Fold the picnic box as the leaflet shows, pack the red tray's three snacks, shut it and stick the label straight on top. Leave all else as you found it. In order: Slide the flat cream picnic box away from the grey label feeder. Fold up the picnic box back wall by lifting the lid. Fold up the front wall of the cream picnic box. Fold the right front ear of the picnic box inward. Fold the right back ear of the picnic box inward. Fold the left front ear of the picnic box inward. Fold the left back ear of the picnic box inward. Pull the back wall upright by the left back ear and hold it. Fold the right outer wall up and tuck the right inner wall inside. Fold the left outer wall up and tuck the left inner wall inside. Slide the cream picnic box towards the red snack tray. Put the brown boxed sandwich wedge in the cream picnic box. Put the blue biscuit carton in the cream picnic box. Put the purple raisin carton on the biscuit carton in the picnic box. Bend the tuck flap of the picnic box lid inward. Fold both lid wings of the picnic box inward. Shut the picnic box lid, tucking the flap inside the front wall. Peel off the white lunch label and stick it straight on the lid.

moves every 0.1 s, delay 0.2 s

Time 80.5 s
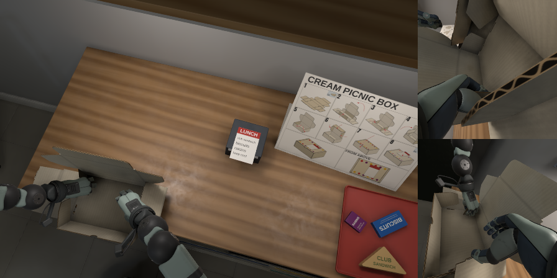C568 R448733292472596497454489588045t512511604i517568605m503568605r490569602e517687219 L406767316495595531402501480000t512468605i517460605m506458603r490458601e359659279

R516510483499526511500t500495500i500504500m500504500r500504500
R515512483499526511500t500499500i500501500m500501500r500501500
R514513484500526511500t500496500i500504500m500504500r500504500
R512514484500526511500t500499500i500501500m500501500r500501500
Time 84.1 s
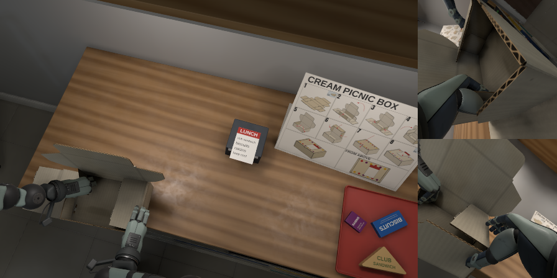C568 R449750287488588546531460586072t514497605i520584606m501580605r490580602e497677239 L406767316495595531402502480000t512469605i518459605m504457604r490458602e359659279

R490499504498488498500m505494501 Lt503483494
R489500504497485499500t498508500 Lt503483494i499507497m500499500
R492502504495482500500t500503500i500501499m503495501r500499500 Lt502484494
R493503504493480502500m501497500r502498500 Li499507497
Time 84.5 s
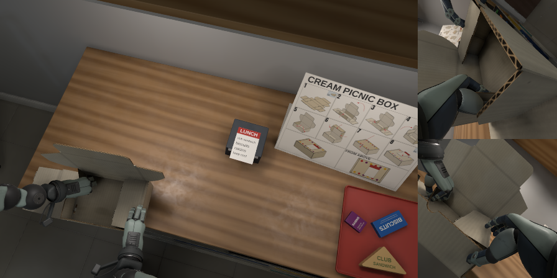C568 R447749288486590542511459591062t512504605i518577607m502580605r489576602e505671230 L406767317495595532402501480000t512470605i518460605m503457603r490458601e359659279

R493506505491479503500t501500500r502495500 Lt503484495
R493507505489480502500
R494507504486482500500t500499500 Lr500499500
R496507503484486498500
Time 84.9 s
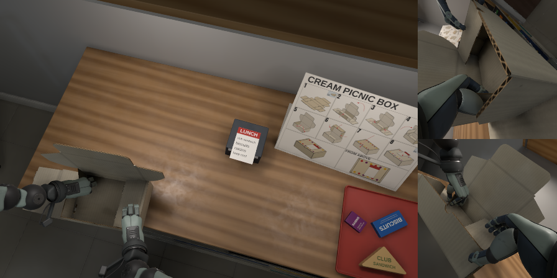C568 R445750288475593528485468594060t513504605i518578606m504576605r489576601e509669225 L406767316495595531402501480000t511471605i517460605m504457603r490458601e359659279

R497508502483491495500i500501500
R498509502483496492500t499500500
R500509501483502490500t499499500
R501509501484506489500
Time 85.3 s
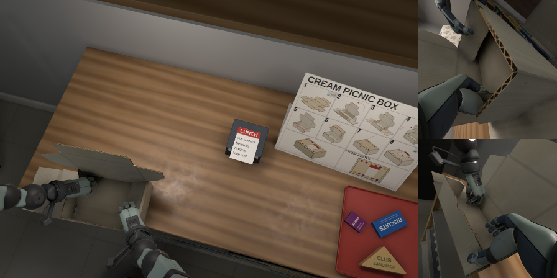C568 R443753288476597504468488594061t514503605i518578606m504575605r489574602e504665228 L406767316495595531402501480000t511471605i517460605m504457603r490458601e359659279

R503510500486508488500
R503508500490507490500
R502505500495504495500
hold
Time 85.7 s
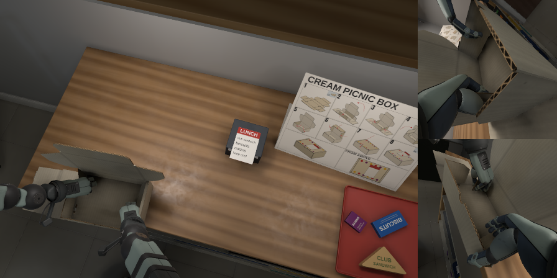C568 R445757287492598480477518596063t513501605i518579606m504575605r490574601e488658236 L406767316495595531402501480000t511470605i518460605m504457603r490457601e359659279

R501502500499500500500
hold
hold
R504502500501489499500
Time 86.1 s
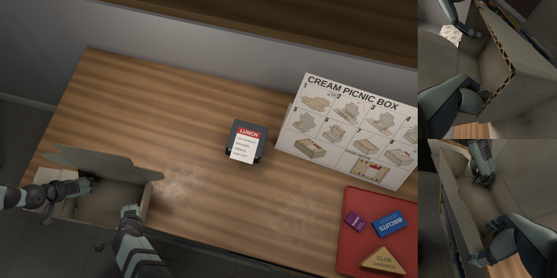C568 R445758287494597477479521596064t513501605i518579606m504575605r490574601e487658237 L406767316495595531402501480000t511470605i518460605m504457603r490457601e359659279

R508502499501478499500
R510502498501474499500
R510502499502474500500r500499501
R511502501502474503500t498500500m500501501r500500501
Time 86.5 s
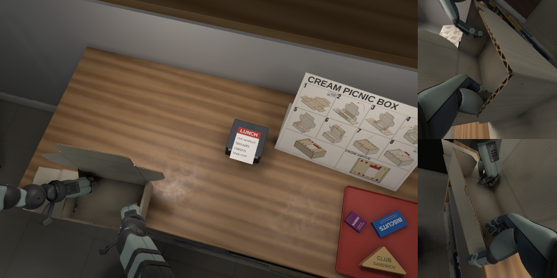C568 R447758287499597477464521591064t513501605i518579606m504575605r490574601e489658236 L406767316495595531402501480000t511470605i518460605m504457603r490457601e359659279

R511503503501475507500t498498499m500503500
R509504504500475509500t499500500i500499500r499505500
R508504504499476511500t500500499i500500499m500499500r499501500
R507504505498476512500t500504500i500497500
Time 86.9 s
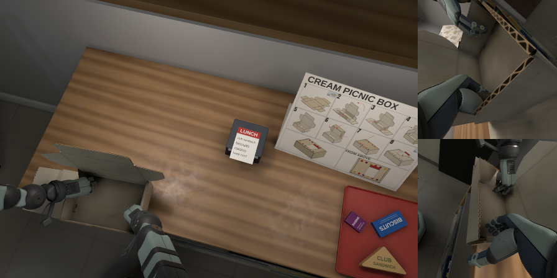C568 R451759286504598480432517571064t513500605i518579606m504576606r490575602e494661234 L406767316495595531402501480000t511470605i518460605m504457603r490457601e359659279

R506504506497478512500t500509501i500497501m500497500r500499500
R504504506496481510500t501525498i500487500m500492499r500497500
R503503505496484508500t502529497i500484500m500491499r500496500
R501502504496487506500t503534491i499480498m500488498r500494500
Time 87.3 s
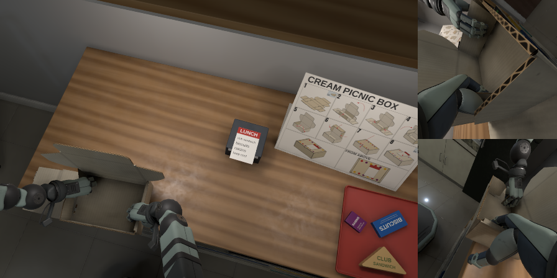C568 R454760288494597477409504541060t513503605i518577606m504576605r490577602e496670237 L406767316495595531402501480000t511470605i518460605m504457603r490457601e359659279

R500502503497491505500t499490500i500499499m500496500r500493500
R499501502498494504500i500503499
R499501501498496502500t498482504i501500499m500498501r500492500
R498501501498498501500t499492501i500499500m499498501r500496500
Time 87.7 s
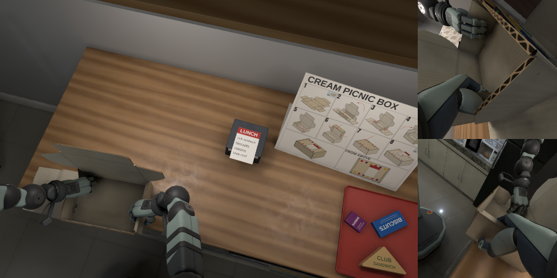C568 R455761290490595471403496522018t515533601i517563606m504565604r490572602e494678241 L406767316495595531402501480000t511470605i518460605m504457603r490457601e359659279

R497501501t500500501i500501500m499500500r500499500
R497501502499500501500t501508499i500497500m500499500r500498500
R496501502t501518496i500492499m500497499r500496500
R496501501t503530490i499484497m500492498
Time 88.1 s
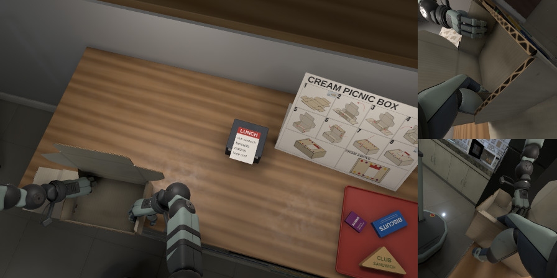C568 R454761290488594469402494518039t512514604i518566605m503566605r490566602e493680242 L406767316495595531402501480000t511470605i518460605m504457603r490457601e359659279

R497501501t503529489i499483496m500491498
R498501501t503523489i499483495m500492498
R497500502
R496500502499500501500t502519489i500491497
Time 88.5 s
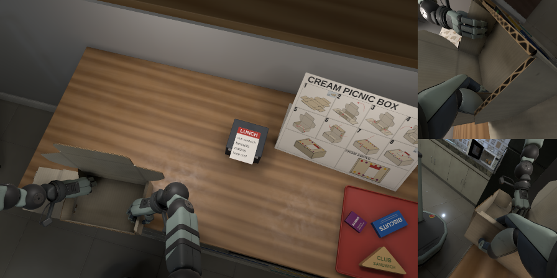C568 R453761290488594468402493518011t514535600i517556604m503560604r490563602e493681243 L406767316495595531402501480000t511470605i518460605m504457603r490457601e359659279

R495499502
Rt502520488
Rt504528483i500482494m501490498r500497500
R495499502r500493500
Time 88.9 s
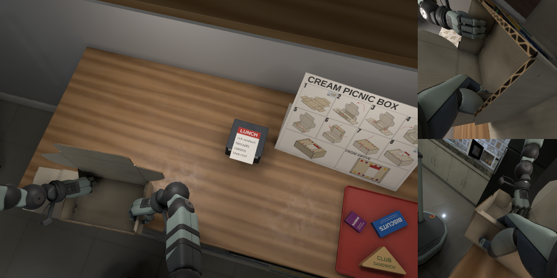C568 R453761290488594468402493518005t514536600i517552603m503555602r490562602e492681243 L406767316494595531402501480000t511471605i518461605m504457603r490457601e359659279

R495498502t504529482i500482493r500490500
Rt504530480i500481492m500493498r500491500
hold
R496498501
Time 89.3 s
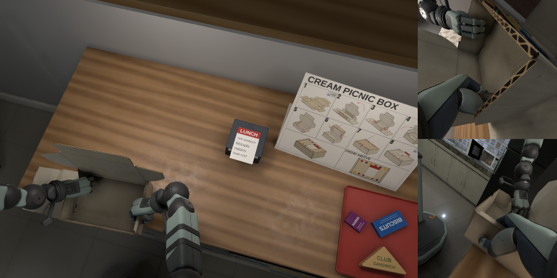C568 R453761290487594468402493518003t515536601i518551604m504552603r490555602e492681243 L406767316494595531402501480000t511471605i518461605m504457603r490457601e359659279

R497496501t502531479i492483492
R497495501
R497495501i492482491r501494498
hold
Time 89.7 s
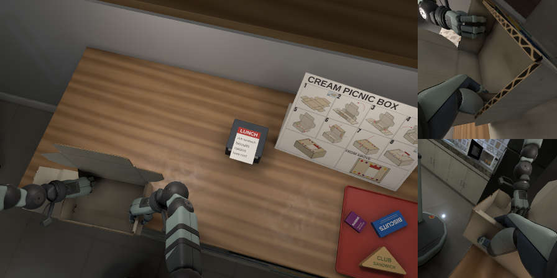C568 R453761290487594467402493519003t516535601i523551604m504551603r490552603e493681243 L406767316494595531402501480000t511471605i518461604m504457603r490457601e359659279

hold
Rm500493496r500496498
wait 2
R498504503t502525485i498485494m501495498
R498511502t501519490i498489496m501497499r501497499
